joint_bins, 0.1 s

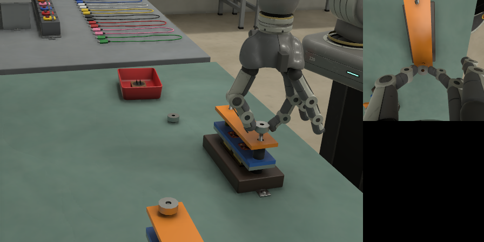R joints 15 25 40 111 -36 60 -135, 526 161 142, 0 0 -100, -90 44 0, 22, tips 0 -26 176, 30 99 175, 0 20 178, -30 99 175. Torso joints 688. Camera 1179 768 552, -54 -72 -43, -81 58 5

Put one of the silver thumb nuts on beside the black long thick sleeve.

128 128 128 129 128 127 129 13 128 128 128 128 128 128 128 128 128 128 128 128 128
